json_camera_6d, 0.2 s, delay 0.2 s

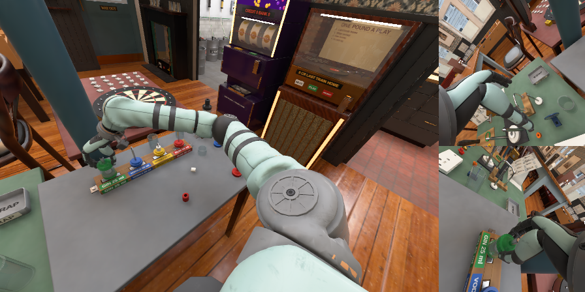R -364 55 513, -10 73 67, -96 10 -25, 33, tips 13 16 104, 17 62 106, 3 62 105. L -504 113 139, -11 74 66, 79 47 -40, 81, tips 13 10 103, 18 -89 104, 3 -90 105. Base. Head -52 37. Camera 515, 11 -74 -67
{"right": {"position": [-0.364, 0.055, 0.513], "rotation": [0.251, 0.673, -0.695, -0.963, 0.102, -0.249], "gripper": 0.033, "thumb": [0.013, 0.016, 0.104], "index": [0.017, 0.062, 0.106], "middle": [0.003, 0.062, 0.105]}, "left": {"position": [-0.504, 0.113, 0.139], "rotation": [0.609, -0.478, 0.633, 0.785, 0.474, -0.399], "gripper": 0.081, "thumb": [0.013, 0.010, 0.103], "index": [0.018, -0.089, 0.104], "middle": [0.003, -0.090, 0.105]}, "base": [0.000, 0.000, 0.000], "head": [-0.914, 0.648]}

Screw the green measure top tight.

{"right": {"position": [-0.365, 0.056, 0.513], "rotation": [-0.503, 0.541, -0.674, -0.858, -0.405, 0.316], "gripper": 0.018, "thumb": [0.015, 0.037, 0.099], "index": [0.017, 0.047, 0.102], "middle": [0.004, 0.053, 0.103]}, "left": {"position": [-0.504, 0.113, 0.139], "rotation": [0.609, -0.478, 0.633, 0.785, 0.474, -0.398], "gripper": 0.081, "thumb": [0.013, 0.010, 0.103], "index": [0.018, -0.089, 0.104], "middle": [0.003, -0.090, 0.105]}, "base": [0.000, 0.000, 0.000], "head": [-0.914, 0.648]}
